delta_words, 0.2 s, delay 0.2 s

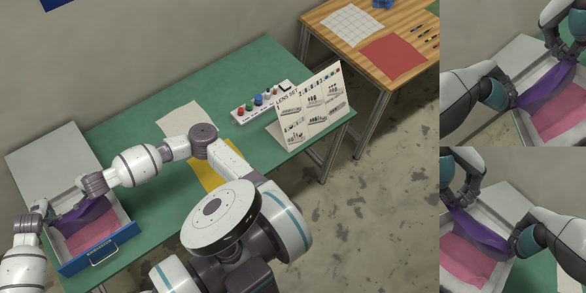R -604 1514 734, 1 100 1, -69 0 72, 0, tips 22 51 152, 30 69 155, 6 68 154. L -753 1516 627, 0 100 0, 44 0 -90, 0, tips 22 -52 151, 30 -70 155, 6 -66 152. Base. Camera 1742, -4 85 53, 100 5 0

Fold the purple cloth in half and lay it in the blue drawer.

R left 19 down 16 away 29 tipaway 0t502517493i500487495m500494497 L left 20 down 16 away 29 open 1t502485494i499513495m500500499 B500500500
